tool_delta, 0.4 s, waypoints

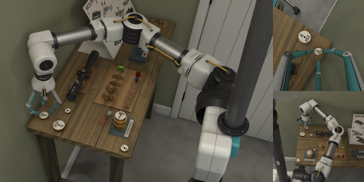R -292 1038 814, -14 99 4, -95 -14 26, 47, tips 0 -30 199, 26 15 199, -26 15 199. Camera 1092, 6 74 67, 100 -8 0

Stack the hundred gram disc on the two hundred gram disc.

R500498539500499501501t500500500i500500500m500500500
